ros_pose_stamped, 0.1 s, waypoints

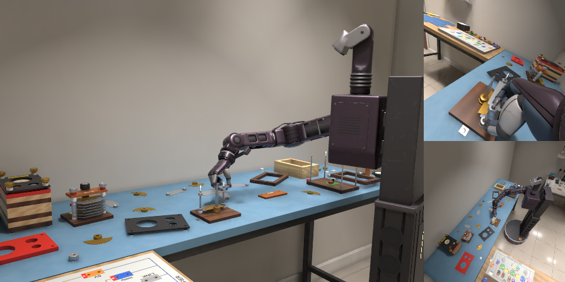R 443 195 74, -30 11 -95, 21 98 5, 5, tips 15 24 91, 15 48 92, 5 36 60, -9 33 53, -17 31 49. Base. Camera -372 1250 455, 63 -76 -15, -77 -64 1
pose: {position: {x: 0.4434, y: 0.1953, z: 0.0741}, orientation: {x: -0.099, y: -0.982, z: -0.041, w: 0.158}}
gripper: {position: 0.0054}
thumb: {thumb_x: 0.0151, thumb_y: 0.0244, thumb_z: 0.0908}
index: {index_x: 0.0153, index_y: 0.0483, index_z: 0.0917}
middle: {middle_x: 0.0053, middle_y: 0.0363, middle_z: 0.0595}
ring: {ring_x: -0.0086, ring_y: 0.0334, ring_z: 0.0534}
little: {little_x: -0.0166, little_y: 0.0307, little_z: 0.0490}
base: {forward: 0.0000, left: 0.0000, turn_left: 0.000}

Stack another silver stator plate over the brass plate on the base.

pose: {position: {x: 0.4443, y: 0.1954, z: 0.0425}, orientation: {x: -0.099, y: -0.982, z: -0.041, w: 0.158}}
gripper: {position: 0.0000}
thumb: {thumb_x: 0.0143, thumb_y: 0.0266, thumb_z: 0.0887}
index: {index_x: 0.0163, index_y: 0.0432, index_z: 0.0887}
middle: {middle_x: 0.0053, middle_y: 0.0363, middle_z: 0.0594}
ring: {ring_x: -0.0087, ring_y: 0.0336, ring_z: 0.0536}
little: {little_x: -0.0169, little_y: 0.0324, little_z: 0.0490}
base: {forward: -0.0001, left: 0.0001, turn_left: 0.000}
